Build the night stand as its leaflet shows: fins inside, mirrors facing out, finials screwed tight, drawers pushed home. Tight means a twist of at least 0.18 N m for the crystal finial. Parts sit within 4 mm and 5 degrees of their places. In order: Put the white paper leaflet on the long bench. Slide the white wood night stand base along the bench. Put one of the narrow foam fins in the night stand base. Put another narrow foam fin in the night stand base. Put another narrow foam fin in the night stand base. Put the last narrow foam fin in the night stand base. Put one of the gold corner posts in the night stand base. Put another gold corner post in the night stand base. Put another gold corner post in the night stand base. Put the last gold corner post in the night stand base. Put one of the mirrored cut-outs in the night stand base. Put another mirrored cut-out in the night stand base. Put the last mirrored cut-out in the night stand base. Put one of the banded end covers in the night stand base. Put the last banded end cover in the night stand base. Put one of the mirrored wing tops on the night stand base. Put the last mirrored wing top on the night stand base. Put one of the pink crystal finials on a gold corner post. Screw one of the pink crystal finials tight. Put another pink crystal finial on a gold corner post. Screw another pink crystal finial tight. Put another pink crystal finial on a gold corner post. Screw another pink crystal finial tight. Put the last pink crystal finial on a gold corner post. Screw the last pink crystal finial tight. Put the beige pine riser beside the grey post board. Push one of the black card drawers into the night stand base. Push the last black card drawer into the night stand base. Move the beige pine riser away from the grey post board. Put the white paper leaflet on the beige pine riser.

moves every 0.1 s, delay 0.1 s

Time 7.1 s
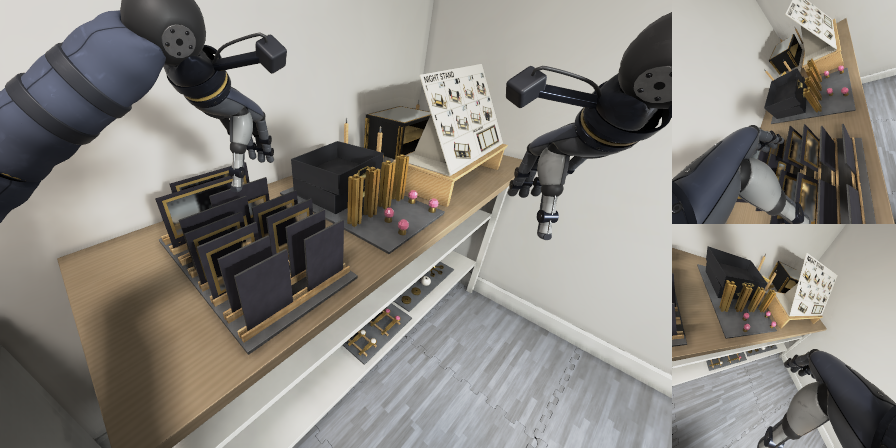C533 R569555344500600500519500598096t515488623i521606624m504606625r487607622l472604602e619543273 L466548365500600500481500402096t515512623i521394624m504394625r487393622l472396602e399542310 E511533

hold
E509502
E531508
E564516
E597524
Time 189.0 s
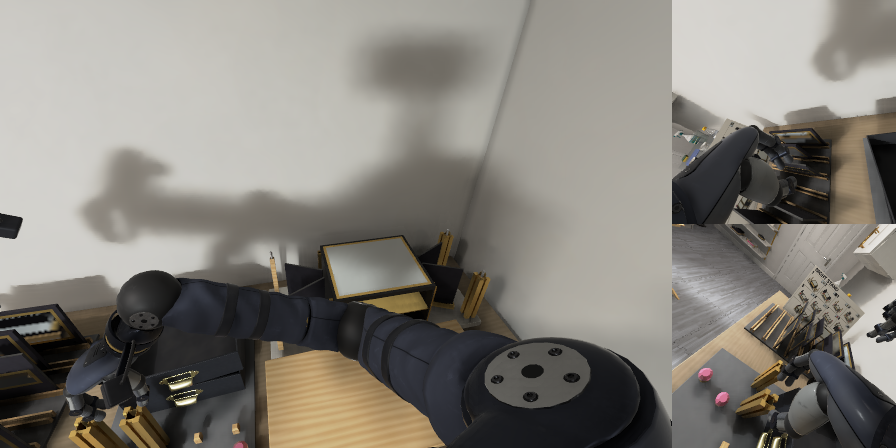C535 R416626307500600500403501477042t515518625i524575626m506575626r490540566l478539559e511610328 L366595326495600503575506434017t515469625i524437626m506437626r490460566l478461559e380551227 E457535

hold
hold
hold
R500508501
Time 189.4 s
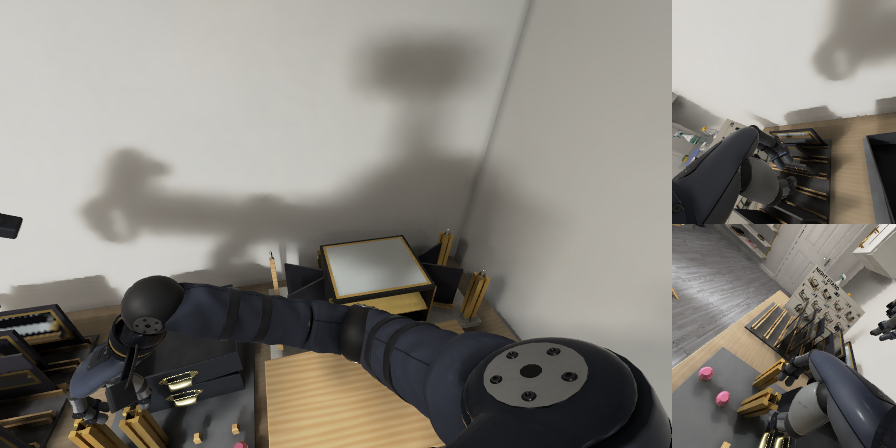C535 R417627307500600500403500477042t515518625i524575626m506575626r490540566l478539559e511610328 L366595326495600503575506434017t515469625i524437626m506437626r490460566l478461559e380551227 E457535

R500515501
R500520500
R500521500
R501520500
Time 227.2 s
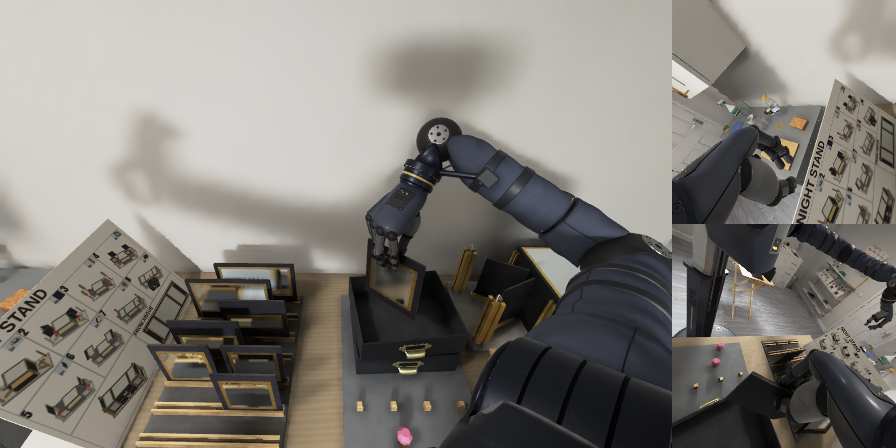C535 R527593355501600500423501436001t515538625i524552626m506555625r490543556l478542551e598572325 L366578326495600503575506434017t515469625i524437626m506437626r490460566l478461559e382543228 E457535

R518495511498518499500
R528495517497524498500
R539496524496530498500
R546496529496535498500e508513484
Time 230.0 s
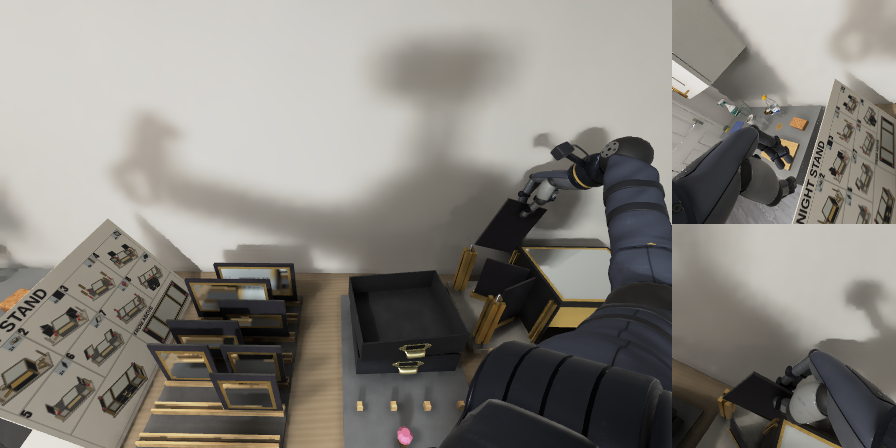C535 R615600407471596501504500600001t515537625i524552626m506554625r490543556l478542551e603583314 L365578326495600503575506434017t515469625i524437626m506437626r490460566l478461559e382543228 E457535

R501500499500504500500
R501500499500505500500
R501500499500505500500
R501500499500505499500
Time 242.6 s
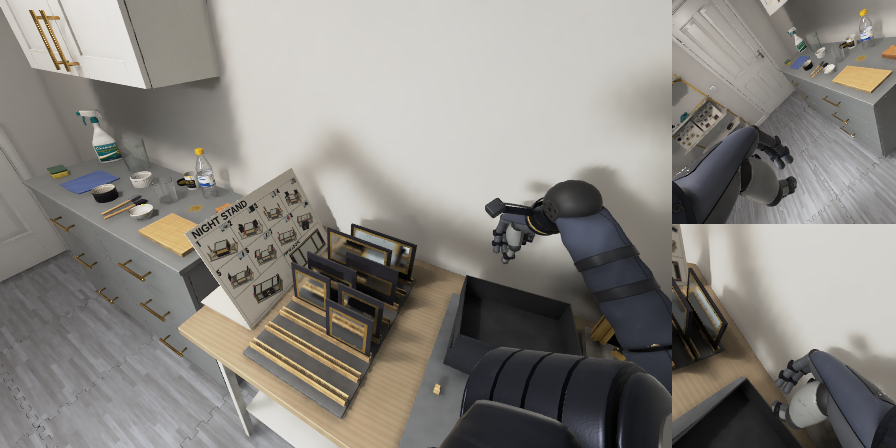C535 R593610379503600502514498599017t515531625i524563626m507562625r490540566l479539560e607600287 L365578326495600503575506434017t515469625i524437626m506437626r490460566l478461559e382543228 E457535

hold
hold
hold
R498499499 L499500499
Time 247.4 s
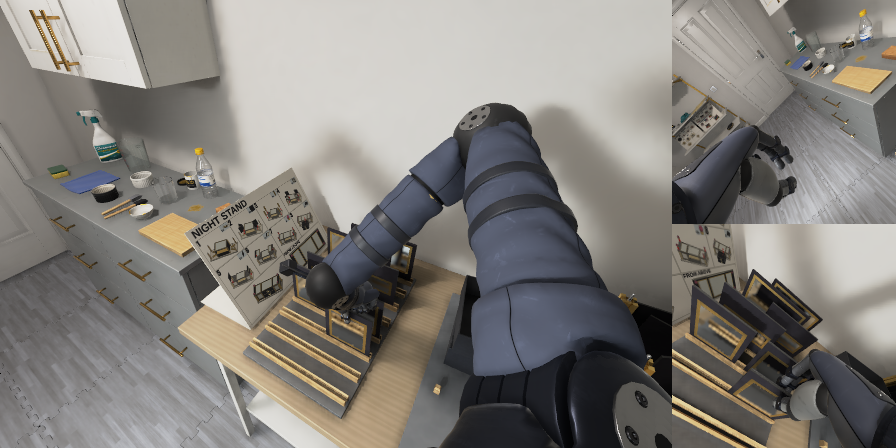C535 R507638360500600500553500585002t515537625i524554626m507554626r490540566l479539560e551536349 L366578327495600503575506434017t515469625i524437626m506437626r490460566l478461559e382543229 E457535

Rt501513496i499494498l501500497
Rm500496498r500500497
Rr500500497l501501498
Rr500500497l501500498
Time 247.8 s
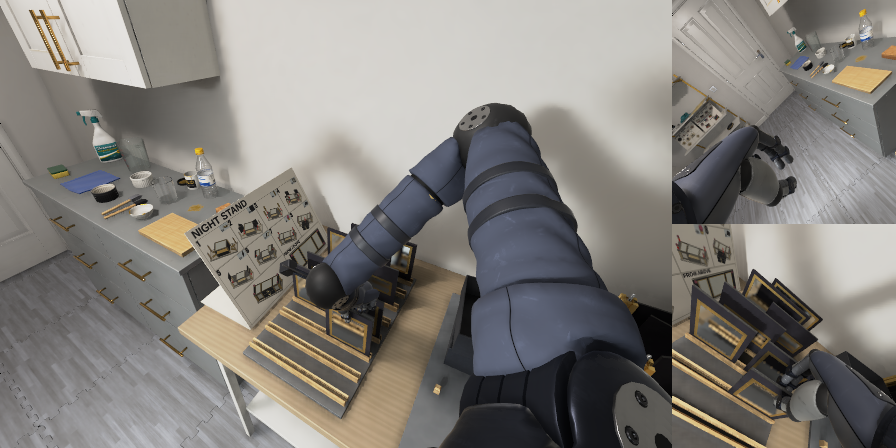C535 R507638360500600500553500585000t515539625i524554626m506555625r490540562l479540556e551536349 L366578327495600503575506434017t515469625i524437626m506437626r490460566l478461559e382543229 E457535

Rt501510497r500500497l500500498
Rr500500497l500500498
hold
Rr500501497l500501498
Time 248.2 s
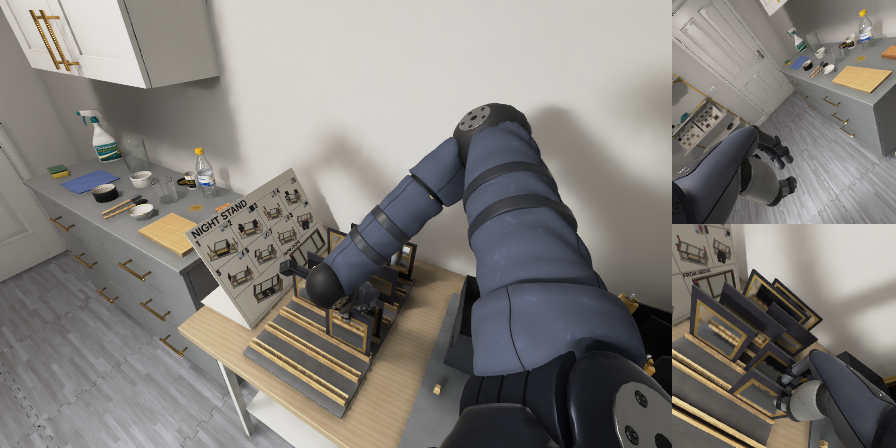C535 R507638360500600500553500585001t515539625i524554626m506555625r490540559l479540554e551536349 L366578327495600503575506434017t515469625i524437626m506437626r490460566l478461559e382543229 E457535

R499500500
hold
Rr499501499l500501499
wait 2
R500491500r500502499
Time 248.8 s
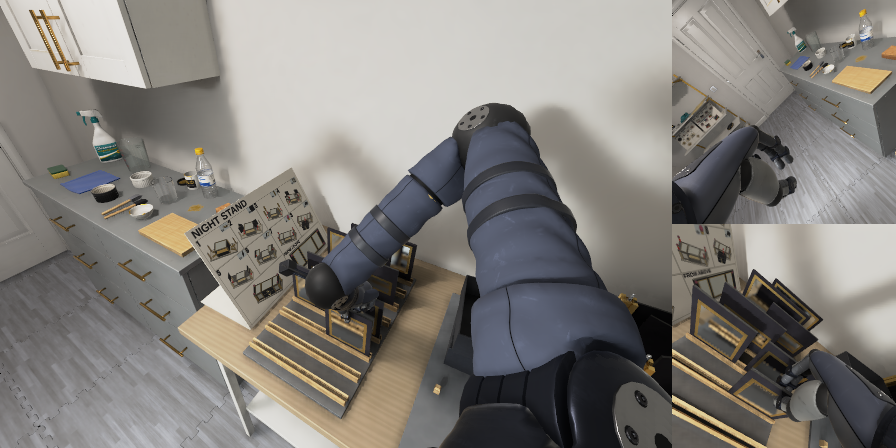C535 R507638360500600500553500585000t515539625i524554626m506555625r490542556l478542551e551536349 L366578327495600503575506434017t515469625i524437626m506437626r490460566l478461559e382543229 E457535

R500480500
R500464500
R500452499
R500443499
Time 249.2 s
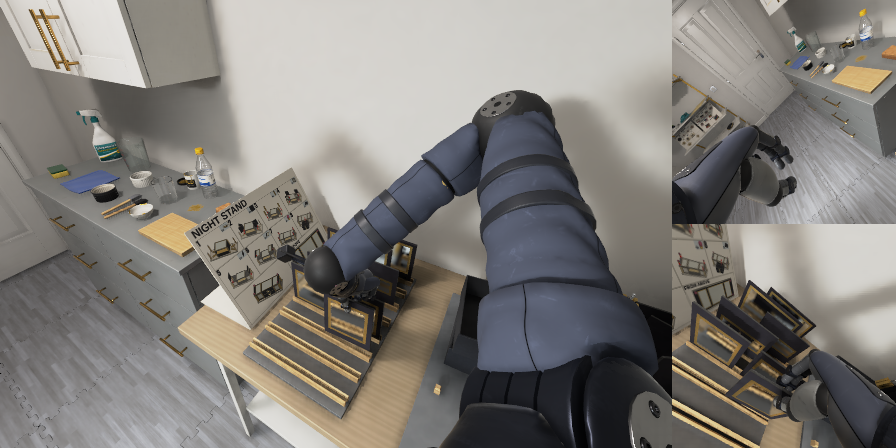C535 R507624360500600500553500585000t515539625i524554626m506555625r490543556l478542551e558529345 L366578327495600503575506434017t515469625i524437626m506437626r490460566l478461559e382543228 E457535

R501439500
R500441500
R500447500
R500460500
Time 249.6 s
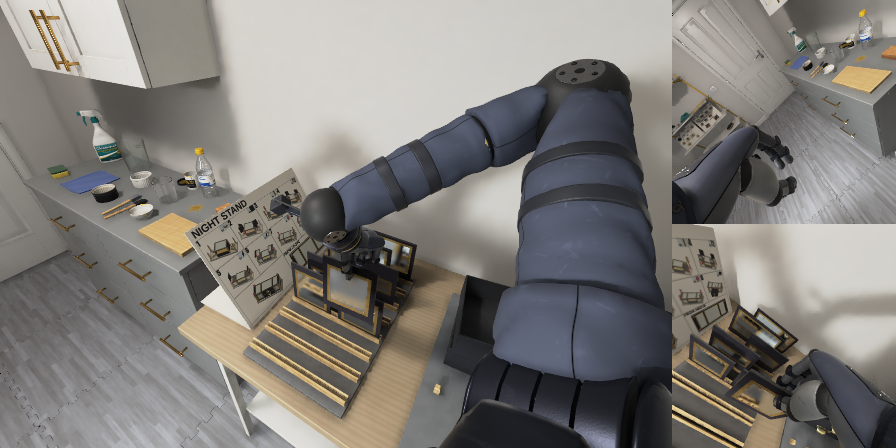C535 R507599360500600500552500585000t515539625i524554626m506555625r490543556l478542551e568521338 L366578327495600503575506434017t515469625i524437626m506437626r490460566l478461559e382543229 E457535

R500473500
R499487500
hold
R500500500
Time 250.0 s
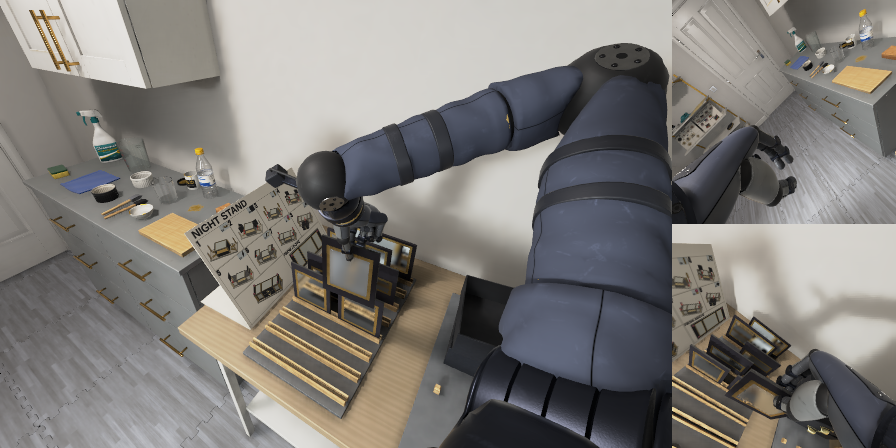C535 R507592360500600500552500585000t515539625i524554626m506555625r490543556l478542551e570518336 L366578327495600503575506434017t515469625i524437626m506437626r490460566l478461559e382543229 E457535

hold
hold
B500500494
B500500484
B500500471
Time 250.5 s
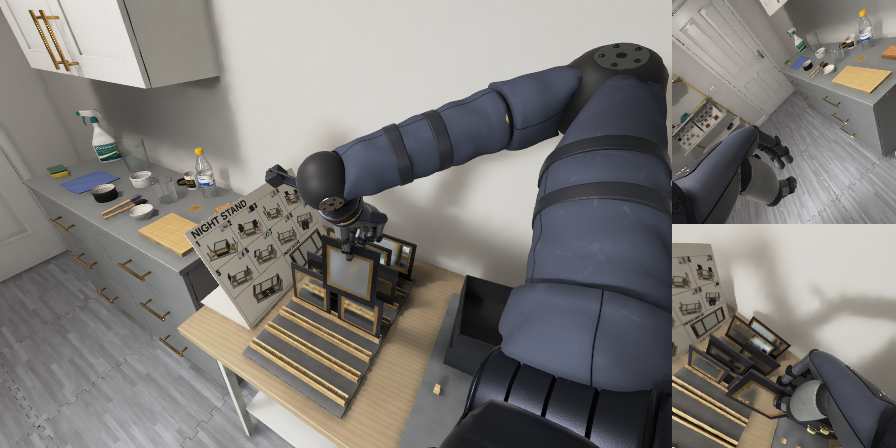C535 R507592360500600500553500585000t515539625i524554626m506555625r490543556l478542551e571518335 L366578327495600503575506434017t515469625i524437626m506437626r490460566l478461559e382543230 E457535

R502500501 B500500460
R503500501 L503499502 B500500449
B500500440
B500500433
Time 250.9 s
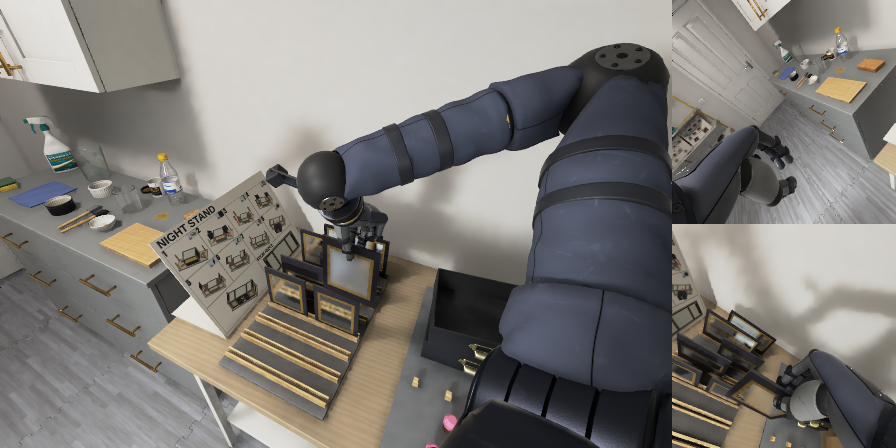C535 R508592360500600500553500585000t515539625i524554626m506555625r490543556l478542551e574519334 L366578327495600503575506434017t515469625i524437626m506437626r490460566l478461559e382543232 E457535

R501500500 L501500500 B500500428
B500500424
B500500422
B500500421
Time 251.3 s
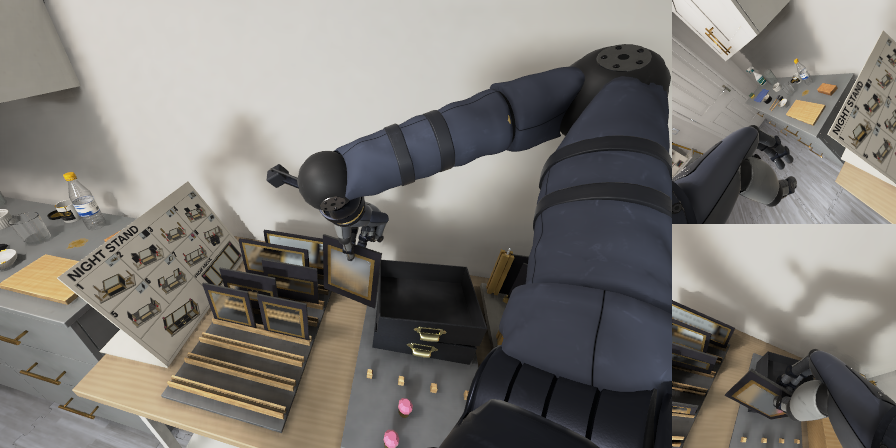C535 R508592360500600500552500585000t515539625i524554626m506555625r490543556l478542551e574519333 L366578327495600503575506434017t515469625i524437626m506437626r490460566l478461559e383543233 E457535

B500500422
B500500426
B500500432
B500500439
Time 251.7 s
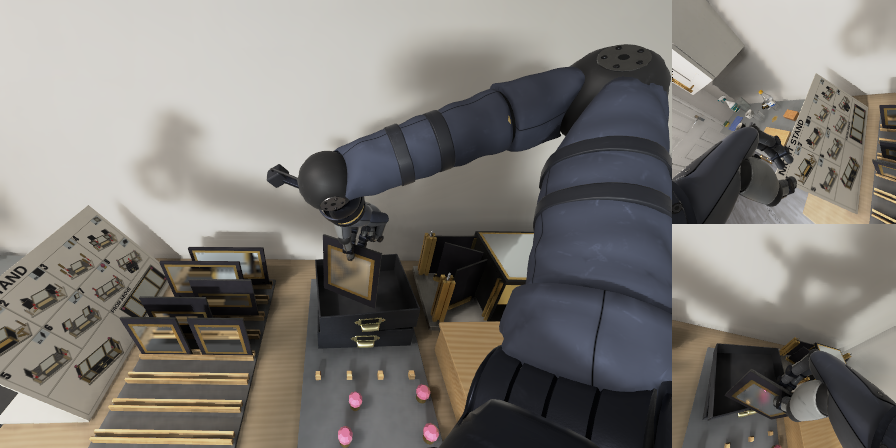C535 R508592360500600500552500585000t515539625i524554626m506555625r490543556l478542551e573519334 L366578327495600502575506434017t515469625i524437626m506437626r490460566l478461559e382543232 E457535

B500500447
B500500456
R499499499 L499500499 B500500467
L498500498 B500500479
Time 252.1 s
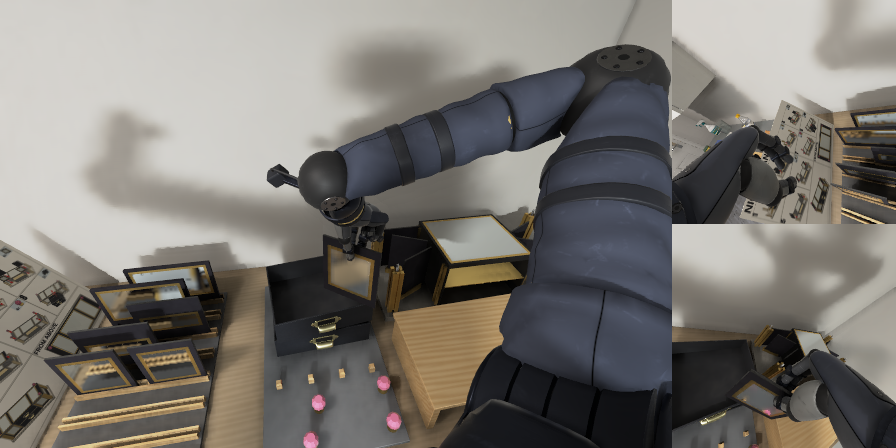C535 R508592360500600500552500585000t515539625i524554626m506555625r490543556l478542551e572519335 L366578327495600502575506434017t515469625i524437626m506437626r490460566l478461559e382543230 E457535

R498499499 B500500491
Rt502511497 L498500498
R498500499
hold
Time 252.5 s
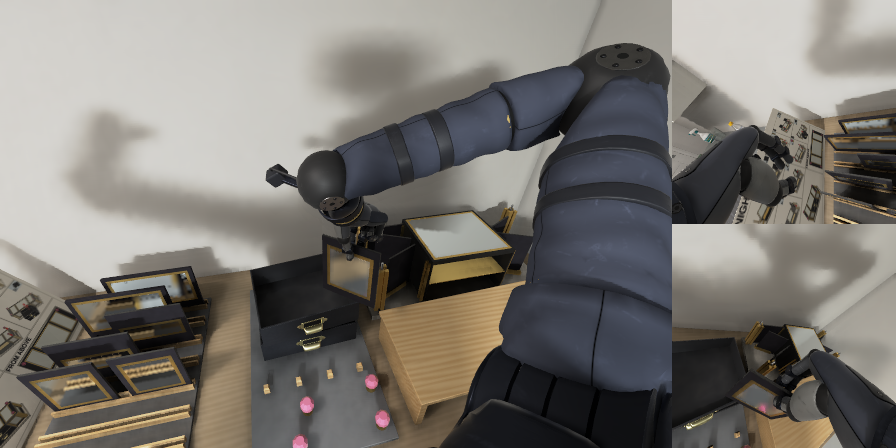C535 R507592360500600500552500585000t515539625i524554626m506555625r490543556l478542551e570518335 L366578327495600503575506434017t515469625i524437626m506437626r490460566l478461559e382543229 E457535

hold
hold
R502497507500498501500
R503493516501495502500
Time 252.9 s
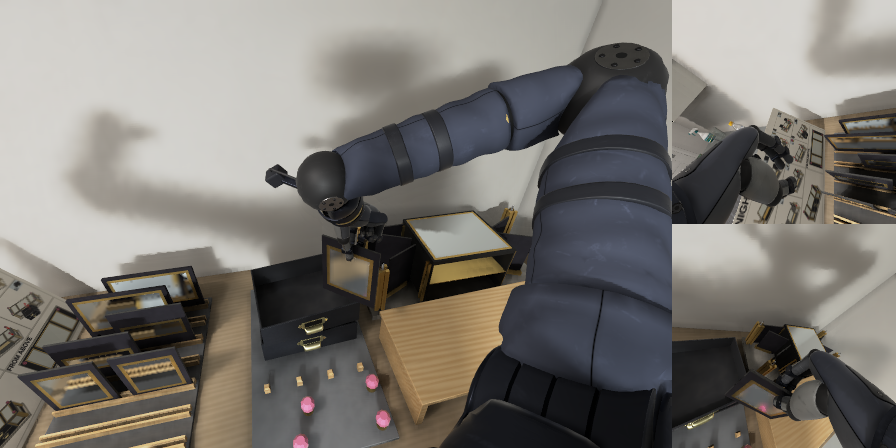C535 R507592360500600500552500585000t515539625i524554626m506555625r490543556l478542551e571519335 L366578327495600503575506434017t515469625i524437626m506437626r490460566l478461559e382543229 E457535

R507491529502492503500
R512492540502488504500
R519493548502484505500
R526494551503482507500
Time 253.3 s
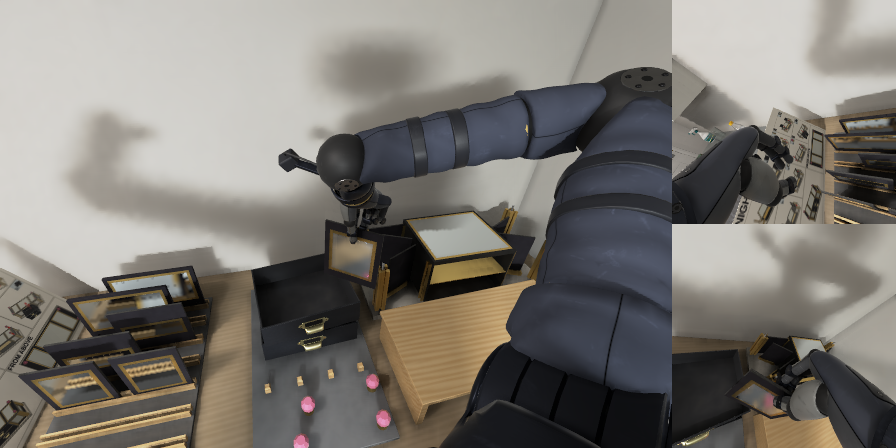C535 R511589374495600502539501592000t515539625i524554626m506555625r490543556l478542551e585530333 L366578327495600503575506434017t515469625i524437626m506437626r490460566l478461559e382543229 E457535

R530495544503483507500
R530497534502484506500e523598492
R531499527502484505500e507595491
R541501523501483506500e500585484
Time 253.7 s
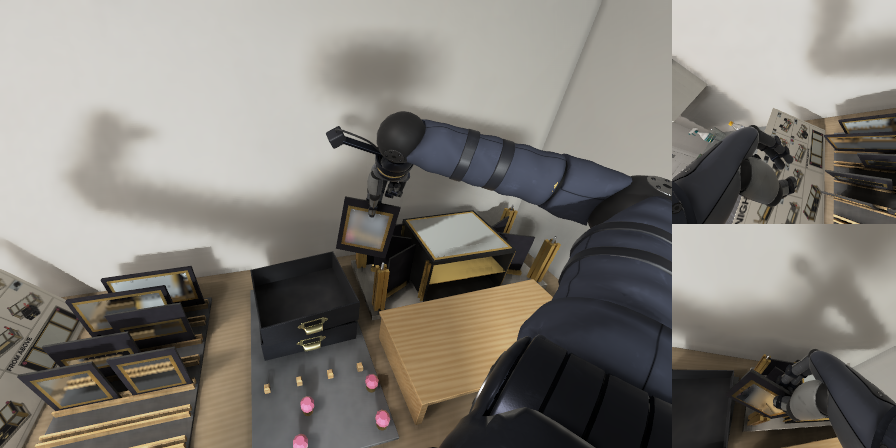C535 R523586391484599501515501599000t515539625i524554626m506555626r490543556l478542551e595568329 L366577327495600503575506434017t515469625i524437626m506437626r490460566l478461559e381543229 E457535

R552501518501481507500e498569479
R559503508501481507500e498553477
R559505499500482506500
R542516495500487504500
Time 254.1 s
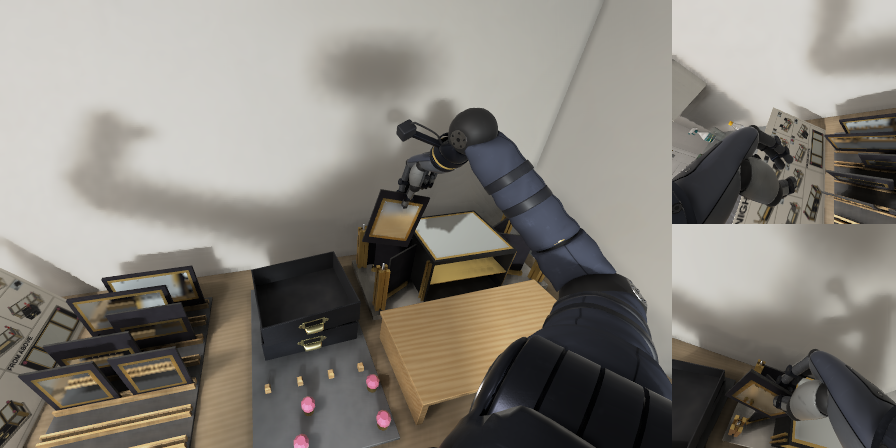C535 R545587397474597497488500599000t515539625i524554626m506555626r490543556l478542551e594592320 L366578327495600503575506434017t515469625i524437626m506437626r490460566l478461559e382543229 E457535

R522527496500493502500
R507528498
R501523499
R499514499
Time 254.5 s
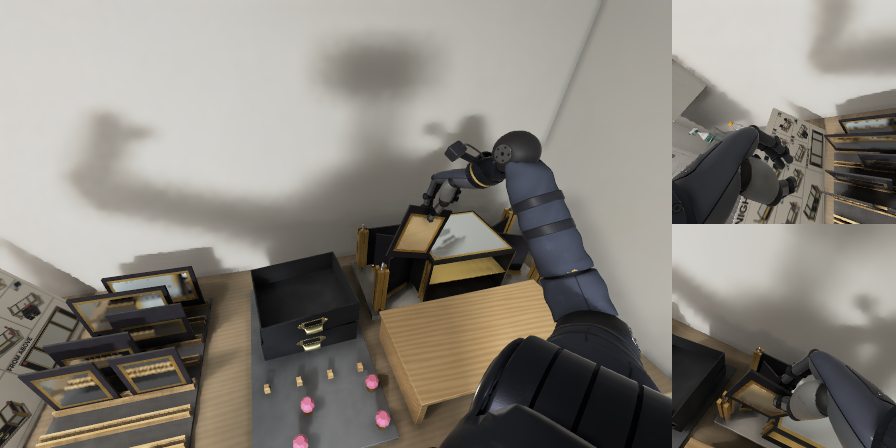C535 R554596396471596494479500598000t515539625i524554626m506555626r490543556l478542551e593599315 L366578327495600503575506434017t515469625i524437626m506437626r490460566l478461559e382543229 E457535

R500505499500500500500
hold
R500499500t502511496m499495497
hold
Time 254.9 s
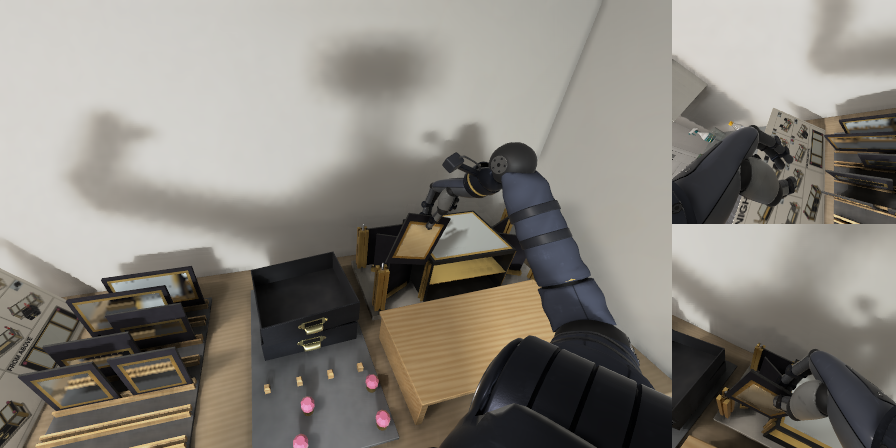C535 R554600395471596494479500598000t515539625i524554626m506555625r490543556l478542551e593601314 L366578327495600503575506434017t515469625i524437626m506437626r490460566l478461559e382543229 E457535

R500499500500502500500
R501499500500504500500
R502500499499504500500
R502500499499504500500
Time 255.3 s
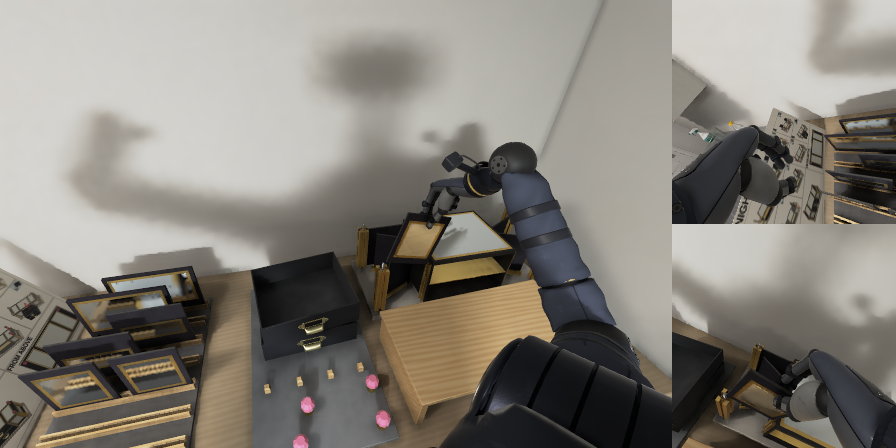C535 R554600396471596495482500598000t515539625i524554626m506555625r490543556l478542551e593601314 L366578327495600503575506434017t515469625i524437626m506437626r490460566l478461559e382543229 E457535

R503500500500503500500
R505499501
hold
hold
